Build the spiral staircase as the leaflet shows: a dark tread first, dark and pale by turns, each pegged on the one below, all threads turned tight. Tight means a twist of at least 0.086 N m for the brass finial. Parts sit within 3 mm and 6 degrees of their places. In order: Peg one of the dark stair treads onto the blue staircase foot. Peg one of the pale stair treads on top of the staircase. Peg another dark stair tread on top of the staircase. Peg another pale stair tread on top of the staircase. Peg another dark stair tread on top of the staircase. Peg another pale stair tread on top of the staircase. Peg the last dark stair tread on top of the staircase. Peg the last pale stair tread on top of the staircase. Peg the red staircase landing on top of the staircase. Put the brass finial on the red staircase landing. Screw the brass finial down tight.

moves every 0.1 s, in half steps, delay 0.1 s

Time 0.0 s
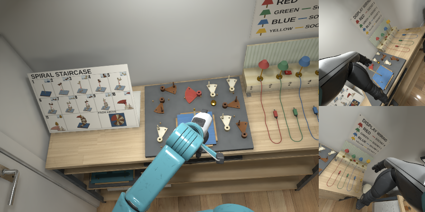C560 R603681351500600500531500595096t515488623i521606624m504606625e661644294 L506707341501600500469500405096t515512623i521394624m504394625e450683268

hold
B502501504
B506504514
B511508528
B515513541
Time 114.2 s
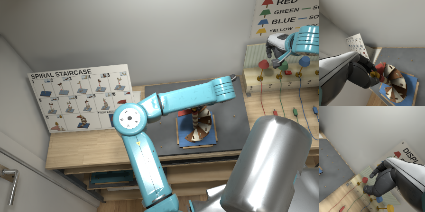C560 R567703404500600500476500597016t515525624i515569625m507544574e643664357 L500732382500600500588500453015t515469625i524438626m506440625e456678342

L498506494506500502500e502484496
L498506496504500502500e502484496
L500506500e502490498
L500506502e506490500
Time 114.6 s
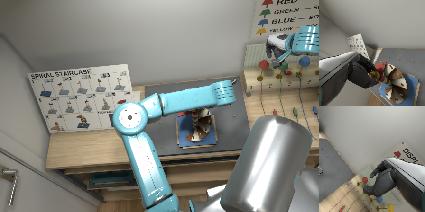C560 R567703404500600500476500597016t515525624i515569625m507544574e643664357 L500734382499600503588502453015t515469625i524438625m506440625e457675341

L500508500e506488498
L500496500e500506500
Le496512502
hold
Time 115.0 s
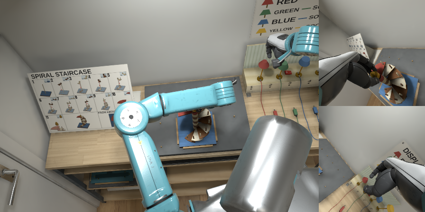C560 R567703404500600500476500597016t515525624i515569625m507544574e643664357 L500734382499600502588502453015t515469625i524438626m506440625e457675341

L500500500
hold
hold
L500496500e502490500
L500490500e504484496
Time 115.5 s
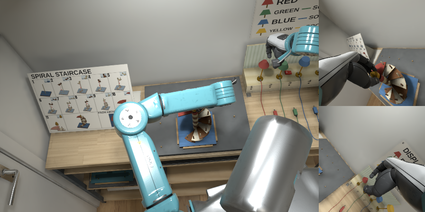C560 R567704404500600500476500597016t515525624i515569625m507544574e643664357 L500734382499600502588502453015t515469625i524438626m506440625e457674341

Le502486496
hold
hold
hold
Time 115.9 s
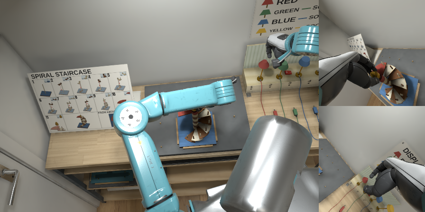C560 R567703404500600500476500597016t515525624i515569625m507544574e643664357 L500733382499600503588502453015t515469625i524438626m506440625e457673340

L500502500
L498506500e504490498
L498506500e504484496
L500504500e506484496
L500506500
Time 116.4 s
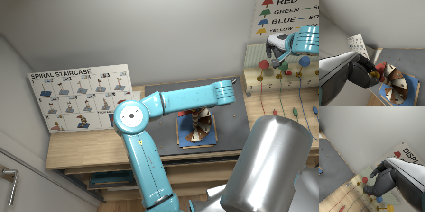C560 R567703404500600500476500597016t515525624i515569625m507544574e643664357 L500734382499600503588502453015t515469625i524438625m506440625e458670340

L500508500
L500508500
L500508498t501484495i498510497
L498508500
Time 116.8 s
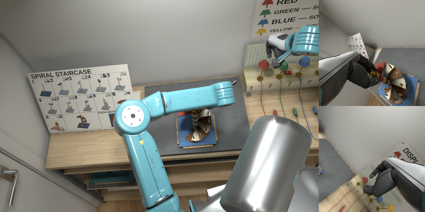C560 R567703404500600500476500597016t515525624i515569625m507544574e643664357 L500735382499600503588502453015t515469625i524438625m506440625e458671340

L498506500498500500500
L500498500500500500500
L500498498500500500500
hold
L498500500
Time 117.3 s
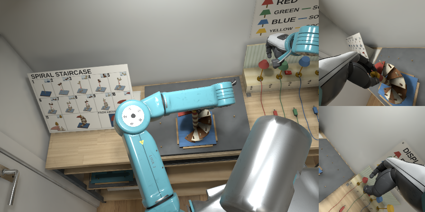C560 R567703404500600500476500597016t515525624i515569625m507544574e643664357 L500736382499600502588502453015t515469625i524439626m506440624e458671340

L498500500
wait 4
L500500500500508500500
L500500500500518500500t500485496i499509497m500505499
L498500500500534500500t500486496
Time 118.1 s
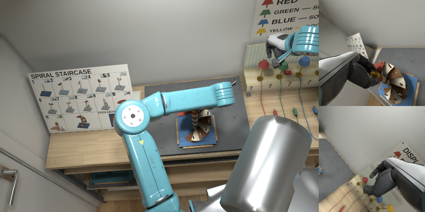C560 R567703404500600500476500597016t515525624i515569625m507544574e643664357 L500736382499600502586502449015t515469625i524438626m506440624e457671340

L498500500500552498500t500487496i499508497m500504498
L498500500500574498500m500504498
L500500500500594500500t501488496e420504455
L500500500500604500500t501488497i498507498
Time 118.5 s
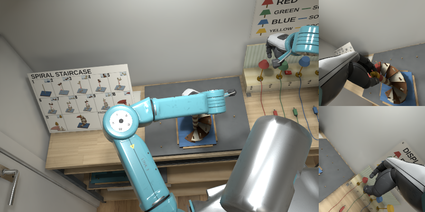C560 R567703404500600500476500597016t515525624i515569625m507544574e643664357 L500736382500600502556502417015t514469625i524439625m507440625e444671333

L500500500500606498500e415520442
L500500500500604498500
L502500500500602498500e444518450
L502502500500594498500
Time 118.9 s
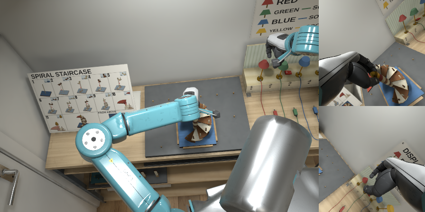C560 R567703404500600500476500597016t515525624i515569625m507544574e643664357 L500736382502600501483501402015t515469625i524438626m507440625e429675322

L502502500500584498500
L502500500500578498500
L502500502500578498500e492550508
L502502502502578498500t501489497e501578522
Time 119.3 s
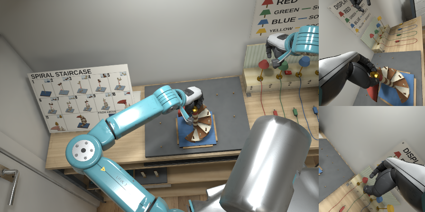C560 R567703404500600500476500597016t515525624i515569625m507544574e643664357 L500735382502600500429501430015t514469625i524438625m507440625e426682321

L500502502500584500500
L500502500500596500500
L502502500500604500500
L502502498500606500500
